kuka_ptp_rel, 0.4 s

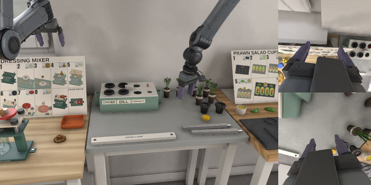R joints 44 64 -110 93 -23 -19 70, 260 -396 99, 6 5 -100, 62 -79 -1, 66. L joints -21 6 -6 132 35 -91 -27, 356 270 332, 34 0 -94, 0 -100 0, 94. Torso joints 707. Base. Camera -758 -154 617, 89 -1 -45, 0 -100 1

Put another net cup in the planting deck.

R: PTP_REL {A1 -2.05, A2 3.17, A3 -1.43, A4 -9.32, A5 5.85, A6 11.11, A7 -7.02}
